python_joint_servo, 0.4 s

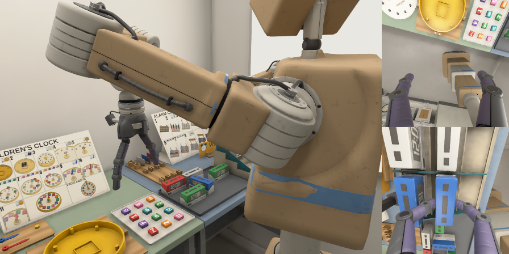R joints 94 63 -123 59 -59 15 -74, 387 -610 141, 10 -2 -100, -96 27 -10, 34, tips 0 -26 146, 0 24 146. L joints 118 23 -101 105 -84 25 -99, 368 180 338, 0 0 -100, 0 -100 0, 126, tips 0 75 146, 0 -74 147. Torso joints 667. Base. Camera -70 658 636, 49 -83 -29, -87 -50 -3
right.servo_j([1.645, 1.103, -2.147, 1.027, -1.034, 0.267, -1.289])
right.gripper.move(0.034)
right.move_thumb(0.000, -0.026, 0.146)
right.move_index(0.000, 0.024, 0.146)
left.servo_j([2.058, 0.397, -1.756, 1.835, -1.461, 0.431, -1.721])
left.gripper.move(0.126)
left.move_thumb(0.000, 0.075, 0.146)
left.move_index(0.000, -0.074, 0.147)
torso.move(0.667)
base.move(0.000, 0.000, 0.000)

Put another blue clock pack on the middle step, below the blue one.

right.servo_j([1.576, 1.088, -2.138, 1.004, -0.972, 0.271, -1.275])
right.gripper.move(0.019)
right.move_thumb(0.000, -0.013, 0.142)
right.move_index(0.000, 0.007, 0.141)
left.servo_j([2.058, 0.398, -1.756, 1.836, -1.461, 0.431, -1.721])
